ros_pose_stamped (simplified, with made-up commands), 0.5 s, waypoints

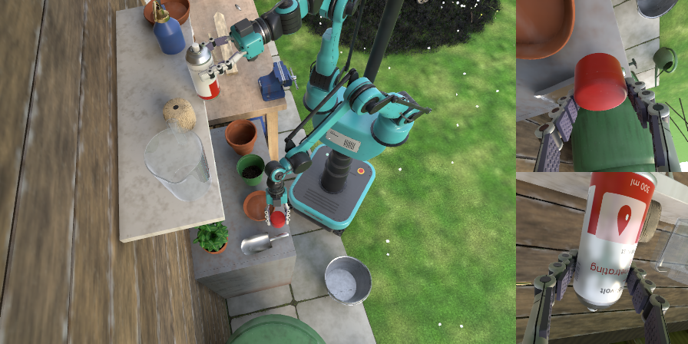R 620 -288 837, 88 -47 -10, 47 88 0, 64. L 658 -45 102, 38 27 -88, -57 82 1, 63. Camera 1023 189 1422, -35 -29 -89, -54 84 -6
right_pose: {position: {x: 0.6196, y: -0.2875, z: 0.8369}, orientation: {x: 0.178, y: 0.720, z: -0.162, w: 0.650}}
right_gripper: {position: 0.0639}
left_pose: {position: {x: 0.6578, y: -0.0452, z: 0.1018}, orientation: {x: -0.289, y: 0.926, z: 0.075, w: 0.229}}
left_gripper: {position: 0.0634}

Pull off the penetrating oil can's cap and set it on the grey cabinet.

right_pose: {position: {x: 0.6517, y: -0.3213, z: 0.8301}, orientation: {x: 0.185, y: 0.719, z: -0.167, w: 0.648}}
right_gripper: {position: 0.0541}
left_pose: {position: {x: 0.6572, y: -0.0453, z: 0.0369}, orientation: {x: -0.290, y: 0.927, z: 0.074, w: 0.227}}
left_gripper: {position: 0.0541}
